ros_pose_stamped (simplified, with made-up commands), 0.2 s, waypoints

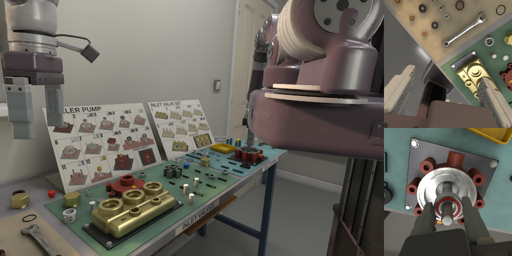R 149 -614 93, 0 0 -100, 4 -100 -1, 41. L 506 236 286, 0 0 -100, 36 -93 0, 94. Base. Camera 138 557 378, 26 -95 -20, -96 -27 5
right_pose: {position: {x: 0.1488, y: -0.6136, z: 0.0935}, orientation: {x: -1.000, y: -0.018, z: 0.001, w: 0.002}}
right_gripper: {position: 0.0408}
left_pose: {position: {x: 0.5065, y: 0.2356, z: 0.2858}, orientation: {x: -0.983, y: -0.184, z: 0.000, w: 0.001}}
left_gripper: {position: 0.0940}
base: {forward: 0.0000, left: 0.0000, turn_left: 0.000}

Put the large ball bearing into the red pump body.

right_pose: {position: {x: 0.1483, y: -0.6120, z: 0.0647}, orientation: {x: -1.000, y: -0.018, z: 0.001, w: 0.001}}
right_gripper: {position: 0.0014}
left_pose: {position: {x: 0.5062, y: 0.2362, z: 0.2858}, orientation: {x: -0.983, y: -0.184, z: 0.001, w: 0.000}}
base: {forward: 0.0001, left: 0.0001, turn_left: 0.000}
